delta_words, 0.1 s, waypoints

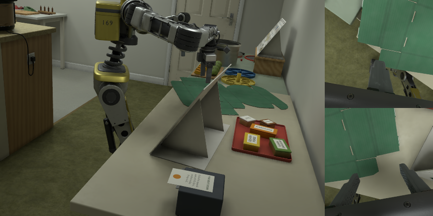R 236 381 1456, 7 99 10, 17 9 -98, 80. L 161 381 1931, 10 99 -8, 14 -9 -99, 0. Base. Camera 542, 4 36 93, 100 -10 0

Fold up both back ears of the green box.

R right 110 down 50 away 20 tipnear 3 ccw 3 tipleft 2 close 68 L right 110 down 40 away 10 tipaway 3 cw 3 tipleft 3 B500500500
